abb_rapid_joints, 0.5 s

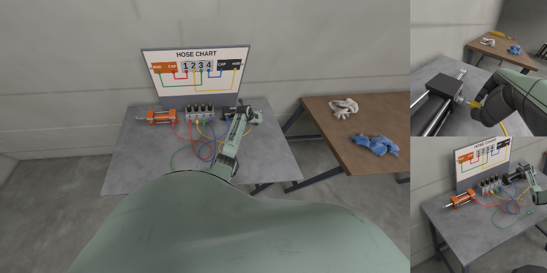R joints 43 33 65 -27 -66 75, 573 -551 56, 33 -10 -94, -29 -96 0, 6, tips 20 38 148, 22 71 150, 8 54 76, -14 52 67. Torso joints 724. Base. Head -20 57. Camera 96 -24 831, 51 -19 -84, -35 -94 0
MoveAbsJ [42.9,32.6,64.9,-27.3,-65.7,75.0], vmax, fine, tool0;
g_MoveTo 5.6;
Set_thumb [19.7,38.0,148.0];
Set_index [21.6,71.3,150.1];
Set_middle [8.1,54.0,76.0];
Set_ring [-13.7,51.9,67.4];
Set_torso [724.4];
Set_base [0.0,0.0,0.0];
Set_head [-20.3,57.4];

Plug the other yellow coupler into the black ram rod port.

MoveAbsJ [42.5,34.6,61.4,-27.8,-64.9,75.8], vmax, fine, tool0;
g_MoveTo 0.0;
Set_thumb [21.7,55.4,142.5];
Set_index [24.3,53.9,143.1];
Set_middle [8.1,53.2,76.5];
Set_ring [-13.5,51.2,67.6];
Set_base [0.1,0.0,0.0];
